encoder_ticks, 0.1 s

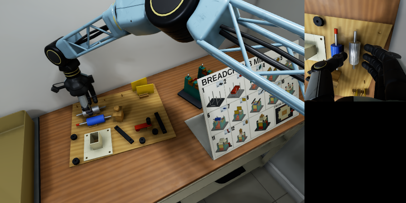R joints -7 77 44 53 -44 67 51, 847 377 58, -8 1 -100, 99 -13 -8, 46, tips 0 -36 176, 30 33 178, 0 33 178, -30 33 178. Torso joints 626. Base. Camera 220 311 653, 62 -25 -74, -45 -89 -8
1966,2925,2546,2655,1547,2814,2630,46,0,-36,176,30,33,178,0,33,178,-30,33,178,626,0,0,2048

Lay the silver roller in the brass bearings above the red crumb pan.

1964,2938,2548,2650,1538,2807,2630,46,0,-35,176,30,34,178,0,34,178,-30,34,178,626,0,0,2048
